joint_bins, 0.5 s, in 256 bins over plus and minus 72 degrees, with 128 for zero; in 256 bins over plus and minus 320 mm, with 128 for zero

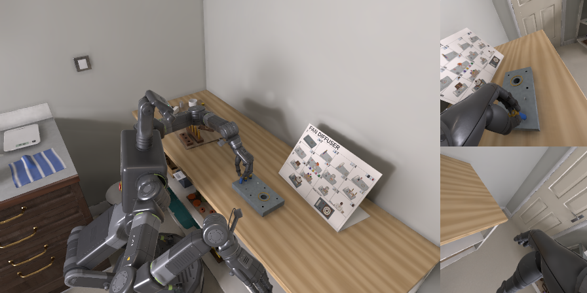R joints 119 111 -72 114 -109 97 -140, 301 -603 183, 0 0 -100, 70 -71 0, 96, tips 15 -12 123, 21 106 124, 4 106 125, -13 107 122, -28 104 102. L joints 94 29 -76 106 79 -63 33, 481 -37 79, -16 -16 -97, -67 74 -1, 6, tips 15 -35 124, 23 -55 125, 6 -57 126, -10 -43 56, -22 -41 51. Torso joints 165. Base. Camera 90 -1040 1033, 22 78 -59, 96 -28 -1

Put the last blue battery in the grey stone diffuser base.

128 128 128 128 128 128 128 255 128 128 128 128 128 128 128 128 128 128 128 128 128 128 128 134 123 122 136 111 121 138 0 128 128 128 128 128 128 128 128 128 128 128 128 128 128 128 128 128 128 128
